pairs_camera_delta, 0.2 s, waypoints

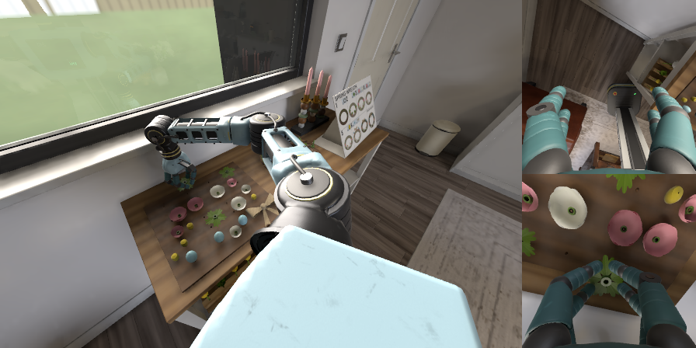R -285 31 669, 0 70 71, -52 61 -60, 7, tips 19 -16 131, 19 7 131, -19 20 132, -19 -29 131. L -529 262 161, 0 70 71, 39 -65 65, 112, tips 19 66 131, 19 -66 131, -19 -66 131, -19 66 131. Base. Head -67 45. Camera 583, 0 -70 -71

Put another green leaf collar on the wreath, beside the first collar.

R: position x=+51 y=-18 z=+1 grip=-7 thumb thumb_x=+0 thumb_y=+6 thumb_z=-2 index index_x=+0 index_y=-10 index_z=-4 middle middle_x=+0 middle_y=-12 middle_z=-4 ring ring_x=+0 ring_y=+10 ring_z=-2 | L: position x=+0 y=+0 z=+0 rotation rx=+0.0 ry=-0.1 rz=+0.1 | base forward=+0 left=+0 turn_left=+0.0
